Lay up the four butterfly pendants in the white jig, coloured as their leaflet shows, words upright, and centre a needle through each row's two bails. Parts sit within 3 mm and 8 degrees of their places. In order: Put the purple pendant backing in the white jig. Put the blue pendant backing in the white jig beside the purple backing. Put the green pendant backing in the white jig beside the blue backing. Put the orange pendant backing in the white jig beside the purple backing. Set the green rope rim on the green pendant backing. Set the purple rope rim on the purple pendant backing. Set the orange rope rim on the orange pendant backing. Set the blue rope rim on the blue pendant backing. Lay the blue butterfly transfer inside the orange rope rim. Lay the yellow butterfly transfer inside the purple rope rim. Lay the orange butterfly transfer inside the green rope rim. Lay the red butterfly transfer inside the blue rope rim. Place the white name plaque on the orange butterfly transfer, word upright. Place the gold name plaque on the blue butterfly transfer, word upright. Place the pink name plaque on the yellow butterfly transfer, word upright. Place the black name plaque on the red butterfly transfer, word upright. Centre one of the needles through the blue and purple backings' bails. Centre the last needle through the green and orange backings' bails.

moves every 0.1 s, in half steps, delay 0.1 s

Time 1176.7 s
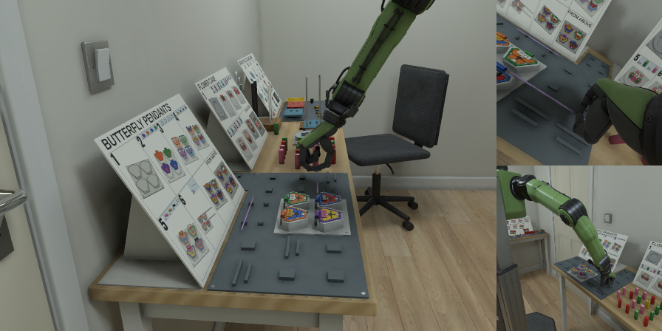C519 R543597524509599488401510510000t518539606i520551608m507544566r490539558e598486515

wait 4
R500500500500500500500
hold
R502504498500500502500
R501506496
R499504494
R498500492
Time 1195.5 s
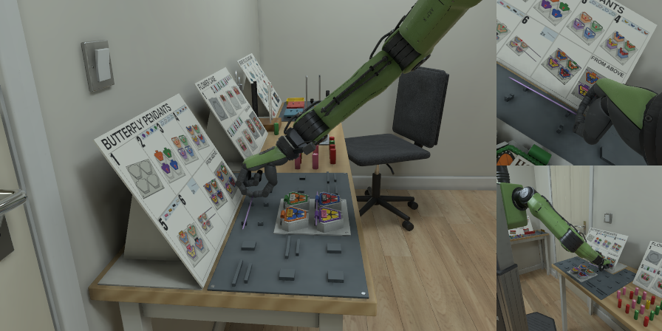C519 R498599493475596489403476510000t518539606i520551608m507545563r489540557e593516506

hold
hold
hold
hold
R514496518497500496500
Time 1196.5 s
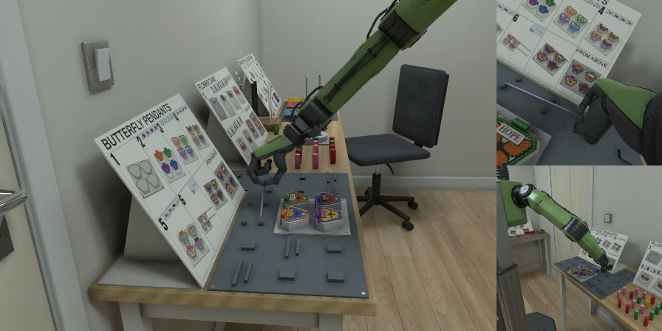C519 R509597507487598482401488511000t518539606i520551608m507545563r489540557e590499514

R562492581489504476500
R559492578491508477500
R547500560497510484500
R533508540503508493500
R518508519
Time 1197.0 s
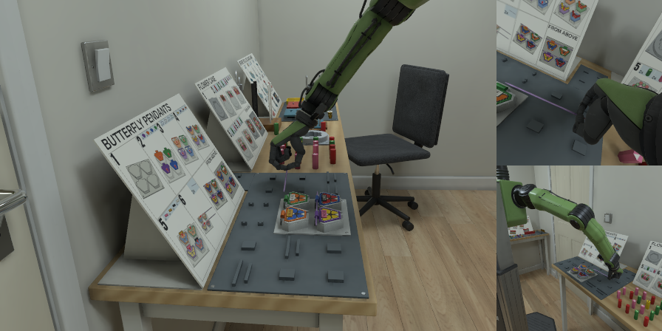C519 R524596526502597476402507518000t518539606i520551608m507545563r489540557e588492516

R507502505502502500500
R500500500
hold
hold
hold
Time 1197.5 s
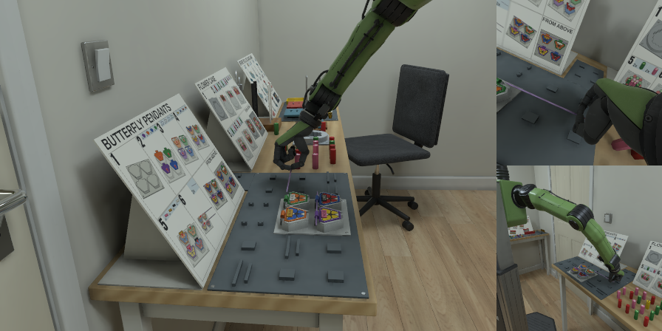C519 R525597528502597477402507519000t518539606i520551608m507545563r489540557e588492516

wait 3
R502504498500500502500
R502508498501502504500
R502506498
hold
R501500496
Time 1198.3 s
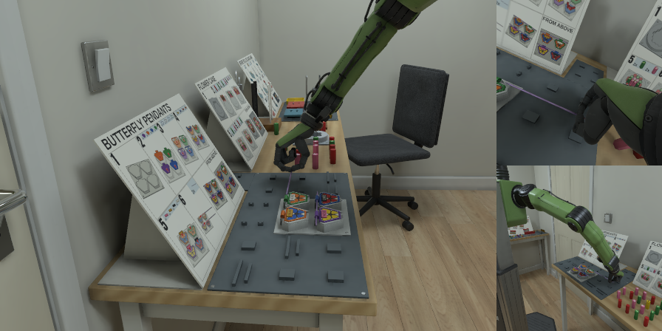C519 R526598527501597477402505520000t518539606i520551608m507545563r489540557e589494516

R498500492
R498500490500500498500
R498498490
hold
R500500498
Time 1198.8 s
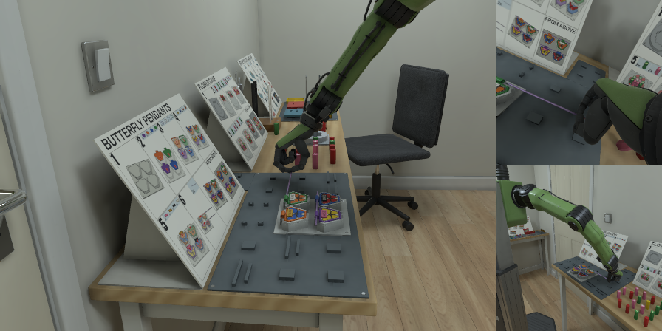C519 R525598525501597477402506520000t518539606i520551608m507545563r489540557e589493516

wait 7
R499500494
R498500488
R497500486
R499500486500500498500
R499498486
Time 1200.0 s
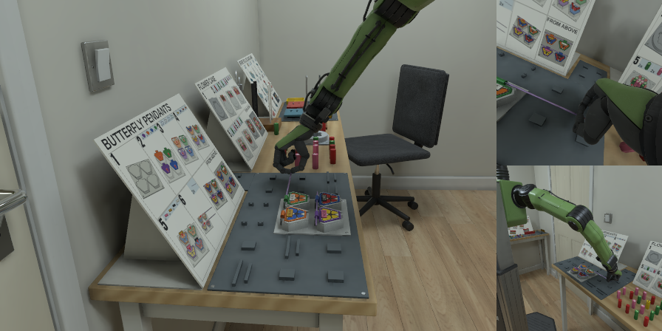C519 R525598523502597477402506520000t518539606i520551608m507545563r489540557e589492516

R498498488
hold
hold
hold
R500500490
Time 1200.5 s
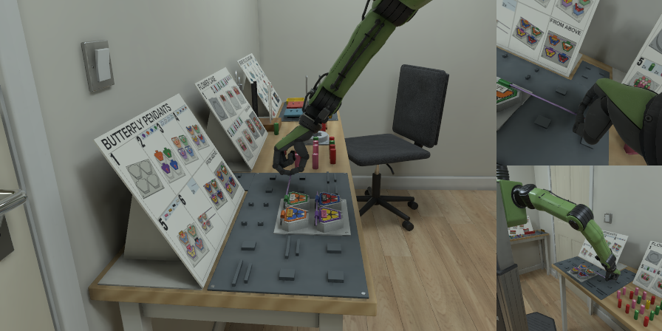C519 R525598521503597476402507520000t518539606i520551608m507545563r489540557e588492516

R498500480500500498500
R494500471
R493500465
R493498457
R492498453
